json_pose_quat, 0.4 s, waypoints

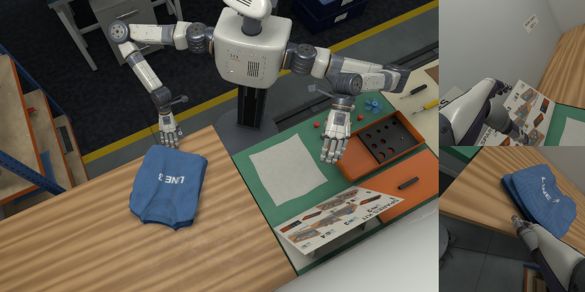R 347 -300 818, -19 -11 -98, 88 42 -22, 28, tips 55 104 74, 26 141 100, 5 153 103, -17 144 98, -39 120 89. L 444 363 1206, 34 2 -94, -94 -5 -34, 96, tips 15 12 123, 21 -105 124, 4 -107 126, -12 -107 122, -27 -101 104. Base. Camera 967 191 2201, -39 -16 -91, -29 95 -4
{"right": {"position": [0.347, -0.300, 0.818], "rotation": [0.054, -0.529, -0.841, 0.097], "gripper": 0.028, "thumb": [0.055, 0.104, 0.074], "index": [0.026, 0.141, 0.100], "middle": [0.005, 0.153, 0.103], "ring": [-0.017, 0.144, 0.098], "little": [-0.039, 0.120, 0.089]}, "left": {"position": [0.444, 0.363, 1.206], "rotation": [0.128, -0.713, 0.679, -0.119], "gripper": 0.096, "thumb": [0.015, 0.012, 0.123], "index": [0.021, -0.105, 0.124], "middle": [0.004, -0.107, 0.126], "ring": [-0.012, -0.107, 0.122], "little": [-0.027, -0.101, 0.104]}, "base": [0.000, 0.000, 0.000]}

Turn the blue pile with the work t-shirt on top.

{"right": {"position": [0.364, -0.320, 0.818], "rotation": [0.052, -0.530, -0.840, 0.098], "gripper": 0.029, "thumb": [0.055, 0.104, 0.075], "index": [0.027, 0.144, 0.096], "middle": [0.004, 0.154, 0.102], "ring": [-0.018, 0.145, 0.097]}, "left": {"rotation": [0.123, -0.714, 0.679, -0.116], "index": [0.021, -0.106, 0.124], "little": [-0.028, -0.104, 0.102]}}
